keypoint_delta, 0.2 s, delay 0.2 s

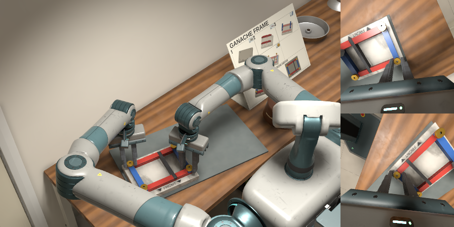R 22 1349 1070, 0 100 0, -89 0 46, 35. L -192 1348 1095, 0 100 0, -97 0 -23, 26. Base. Camera 1413, -2 71 70, 100 3 0

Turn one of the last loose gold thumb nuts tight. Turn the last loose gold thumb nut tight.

R500500500 L500500500490500507512500491 B500500500
